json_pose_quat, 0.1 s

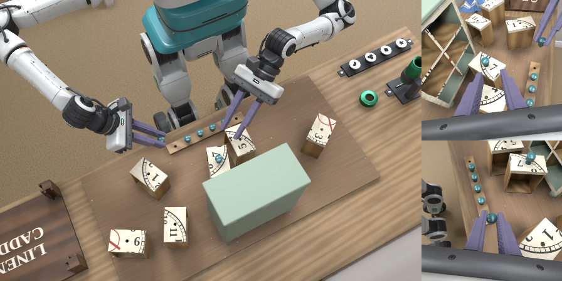R 394 -296 117, 21 61 -77, 93 -37 -4, 20. L 477 -117 169, 34 -68 -65, -90 -43 -2, 35. Base. Camera 888 -368 1147, -38 18 -91, 44 90 -1
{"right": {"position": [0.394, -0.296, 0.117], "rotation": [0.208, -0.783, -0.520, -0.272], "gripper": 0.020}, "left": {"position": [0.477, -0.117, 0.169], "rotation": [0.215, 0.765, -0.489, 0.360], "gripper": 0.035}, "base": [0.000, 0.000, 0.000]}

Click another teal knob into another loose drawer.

{"right": {"position": [0.404, -0.341, 0.144], "rotation": [0.217, -0.780, -0.531, -0.251], "gripper": 0.000}, "left": {"position": [0.436, -0.087, 0.156], "rotation": [0.217, 0.764, -0.488, 0.362]}}
